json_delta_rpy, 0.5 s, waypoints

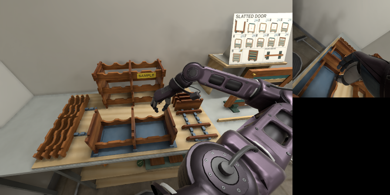R 302 -311 1065, 0 2 -100, 63 78 2, 15, tips 13 25 104, 20 53 105, 5 53 105, -8 34 55, -18 32 50. Base. Head -42 42. Camera 111 -60 1416, 56 -49 -67, -66 -75 0

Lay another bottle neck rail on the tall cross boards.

{"arm": {"position": {"x": -0.3, "y": -0.3, "z": 0.1}, "rotation": {"roll": 0.0, "pitch": 0.1, "yaw": 0.0}, "thumb": {"thumb_x": 0.0, "thumb_y": -0.1, "thumb_z": 0.0}, "index": {"index_x": 0.1, "index_y": 0.2, "index_z": 0.0}, "middle": {"middle_x": 0.0, "middle_y": 0.2, "middle_z": 0.1}, "ring": {"ring_x": 0.0, "ring_y": 0.0, "ring_z": 0.3}, "little": {"little_x": 0.5, "little_y": 0.1, "little_z": -0.6}}, "base": {"forward": 60.9, "left": 133.0, "turn_left": -5.8}}
